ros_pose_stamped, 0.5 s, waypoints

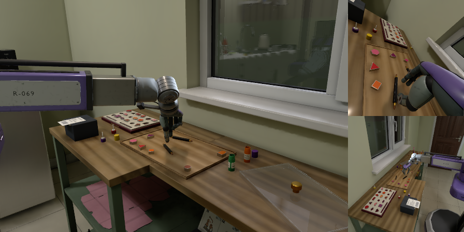R 667 59 72, 2 4 -100, 49 87 4, 28, tips 15 26 122, 24 68 123, 6 69 123, -9 31 78, -19 32 70. Base. Camera 307 -787 429, 40 87 -29, 90 -43 -3
pose: {position: {x: 0.6669, y: 0.0589, z: 0.0715}, orientation: {x: 0.255, y: 0.967, z: 0.020, w: 0.004}}
gripper: {position: 0.0277}
thumb: {thumb_x: 0.0153, thumb_y: 0.0261, thumb_z: 0.1221}
index: {index_x: 0.0240, index_y: 0.0682, index_z: 0.1231}
middle: {middle_x: 0.0061, middle_y: 0.0693, middle_z: 0.1229}
ring: {ring_x: -0.0089, ring_y: 0.0313, ring_z: 0.0781}
little: {little_x: -0.0187, little_y: 0.0321, little_z: 0.0705}
base: {forward: 0.0000, left: 0.0000, turn_left: 0.000}

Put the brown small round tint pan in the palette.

pose: {position: {x: 0.6645, y: -0.0801, z: 0.0580}, orientation: {x: 0.251, y: 0.968, z: 0.020, w: 0.004}}
gripper: {position: 0.0274}
thumb: {thumb_x: 0.0152, thumb_y: 0.0263, thumb_z: 0.1220}
index: {index_x: 0.0240, index_y: 0.0686, index_z: 0.1224}
middle: {middle_x: 0.0061, middle_y: 0.0685, middle_z: 0.1229}
ring: {ring_x: -0.0092, ring_y: 0.0309, ring_z: 0.0777}
little: {little_x: -0.0178, little_y: 0.0327, little_z: 0.0707}
